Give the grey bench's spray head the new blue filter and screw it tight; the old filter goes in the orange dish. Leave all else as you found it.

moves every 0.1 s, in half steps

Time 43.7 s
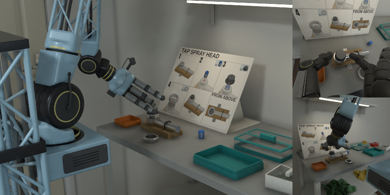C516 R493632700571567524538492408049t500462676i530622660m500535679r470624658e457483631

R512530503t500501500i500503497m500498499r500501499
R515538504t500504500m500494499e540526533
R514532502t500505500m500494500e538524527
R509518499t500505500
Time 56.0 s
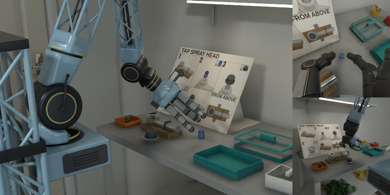C516 R535639670573568502508494400034t500470676i530624657m500528678r470625657e475487624

R509530495
R498516499
R498508499
R500502500
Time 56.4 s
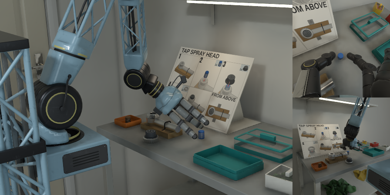C516 R538645669573568501508494400034t500470676i530624657m500528678r470625657e480490626

hold
hold
hold
R504518500
R508534501500502500500t500502500m500498500
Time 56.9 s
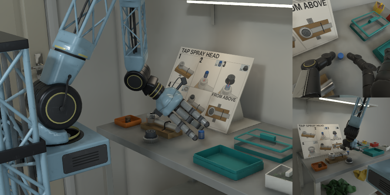C516 R538646669573568501508494400034t500470676i530624657m500528678r470625657e481491627

R508538501t500505500m500495500e544530519
R506528501m500495500
R503516499t500505500m500495500
Rt500505500m500495500
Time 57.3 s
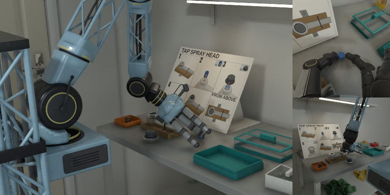C516 R539653669573568501507494400023t500476676i530624657m500522678r470625657e488496631

Rt500505500m500495500
R501498498t500505500m500495500
Rt500501500m500498499
Rt500503498i500498502m500493497r500497503
